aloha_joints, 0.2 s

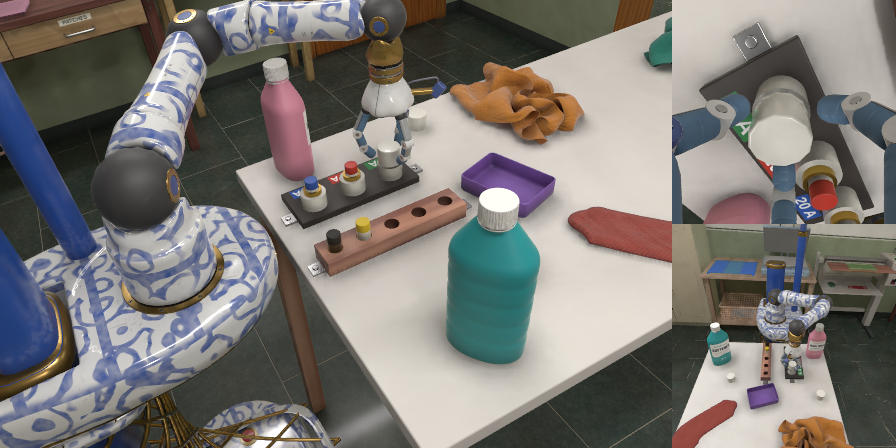R joints -62 79 -95 104 78 92 106, 510 85 75, 0 1 -100, -85 -53 -1, 53, tips 0 -35 147, 29 17 146, -31 18 146. Torso joints 586. Base. Camera 60 -683 669, 29 70 -65, 88 -47 -11
[-1.084, 1.377, -1.658, 1.810, 1.369, 1.609, 1.848, 0.38, 0.000, -0.035, 0.147, 0.029, 0.017, 0.146, -0.031, 0.018, 0.146, 0.586, 0.000, 0.000, 0.000]

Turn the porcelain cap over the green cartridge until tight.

[-1.084, 1.338, -1.627, 1.806, 1.337, 1.574, 1.370, 0.38, 0.000, -0.035, 0.147, 0.030, 0.017, 0.146, -0.031, 0.017, 0.146, 0.586, 0.000, 0.000, 0.000]
